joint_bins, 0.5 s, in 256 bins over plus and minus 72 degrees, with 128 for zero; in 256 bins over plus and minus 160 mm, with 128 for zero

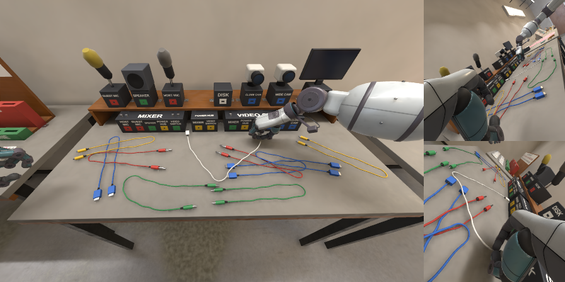R joints 125 62 -103 106 110 -42 -53, 725 -223 23, 20 1 -98, 14 99 4, 0, tips 24 46 133, 28 67 135, 9 55 87. L joints 124 112 -101 106 156 -55 -87, 489 570 111, 32 -39 -87, -54 67 -50, 14, tips 24 -34 133, 26 -82 136, 8 -54 93. Torso joints 329. Base. Head 0 45. Camera 247 0 481, 71 0 -71, 0 -100 0

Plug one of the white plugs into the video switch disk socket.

127 125 130 122 136 121 124 0 128 128 128 128 128 128 128 128 128 128 128 128 128 128 128 128 30 128 128 128 128 128 128 128 128 128 128 128 128 128 128 128
